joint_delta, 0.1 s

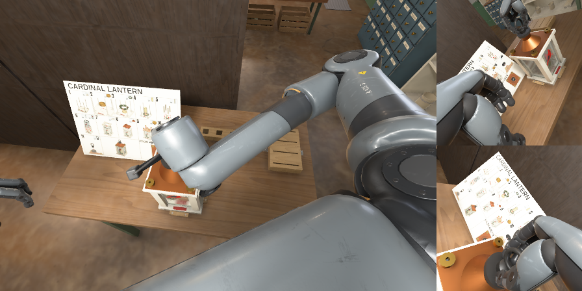R joints 61 52 -85 142 24 -90 100, 413 -12 1128, 1 1 -100, 100 8 1, 19, tips 19 27 124, 25 63 125, 6 64 124, -14 43 57. L joints 94 124 -122 120 -47 45 104, 385 330 1167, -1 0 -100, -50 87 1, 45, tips 17 -16 123, 26 -77 125, 6 -77 125, -13 -40 66. Torso joints 853. Base. Head -23 57. Camera 115 -25 1594, 50 -21 -84, -39 -92 0

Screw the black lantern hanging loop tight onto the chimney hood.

R513545492512504585430501t499500500i500502500m500503500r500500500 L500499501500499501502500t500500500i501500500m500500500r500500500 B500500500
